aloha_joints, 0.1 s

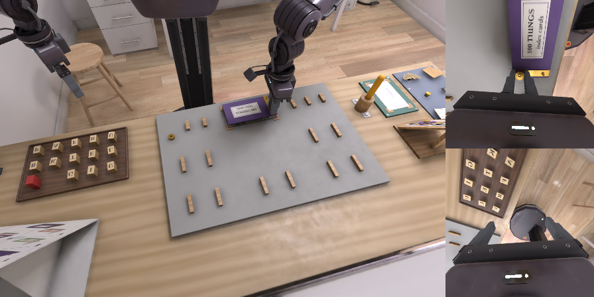R joints 150 66 -142 133 -79 19 -161, 350 -284 184, 0 0 -100, -76 -65 0, 110. L joints 103 71 -119 127 -74 -6 61, 352 283 55, 0 0 -100, -99 -12 0, 18. Torso joints 701. Base. Camera 871 122 629, -54 0 -84, 3 100 -2
[1.799, 1.243, -2.069, 2.213, -1.295, -0.110, 1.058, 0.16, 2.610, 1.147, -2.473, 2.328, -1.383, 0.325, -2.812, 1.00, 0.701, 0.000, 0.000, 0.000]

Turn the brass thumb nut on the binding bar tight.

[1.793, 1.246, -2.063, 2.217, -1.297, -0.119, 0.548, 0.13, 2.609, 1.147, -2.474, 2.328, -1.382, 0.324, -2.812, 1.00, 0.701, 0.000, 0.000, 0.000]
